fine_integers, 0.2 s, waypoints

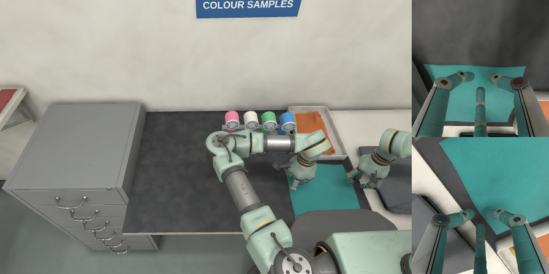R 382 -184 57, 0 2 -100, 88 48 1, 26, tips 0 -21 146, 18 11 147, -18 10 147. L 386 53 60, -1 -3 -100, 88 48 -2, 26, tips 0 21 147, 18 -10 147, -19 -10 147. Base. Camera -50 390 892, 63 -1 -78, -4 -100 -2
38200,-18403,5665,-16017,-26933,-337,2579,0,-2098,14648,1786,1098,14655,-1789,1049,14655,38639,5297,5961,16010,26932,-437,2616,0,2081,14670,1837,-1035,14701,-1870,-1029,14686,0,0,0

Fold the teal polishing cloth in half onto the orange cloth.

38182,-18435,5433,-16017,-26939,-339,2714,0,-2246,14650,1929,1149,14657,-1933,1102,14657,38626,5296,5650,16009,26931,-436,2681,0,2178,14668,1933,-1081,14703,-1849,-1006,14677,0,-14,-3
